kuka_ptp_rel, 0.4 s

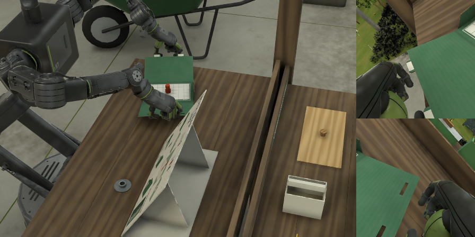R joints 113 36 -120 104 -110 48 -117, 540 -117 59, 0 0 -100, 96 26 0, 27, tips 16 18 106, 16 76 107, 6 44 75, -10 40 66, -21 39 60. L joints 113 73 -122 132 51 -70 82, 421 301 27, -1 0 -100, -97 -26 1, 28, tips 16 -17 107, 16 -76 107, 6 -43 75, -10 -40 66, -21 -39 59. Torso joints 312. Base. Camera 1008 -1416 1248, -23 72 -65, 96 28 -4

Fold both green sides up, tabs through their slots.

R: PTP_REL {A1 -2.80, A2 -0.56, A3 -0.58, A4 0.10, A5 -4.23, A6 -0.98, A7 3.05}
R: GRIP(27.0)
L: PTP_REL {A1 0.02, A2 -0.01, A3 0.01, A4 0.07, A5 -0.01, A6 -0.07, A7 0.05}
L: GRIP(27.3)
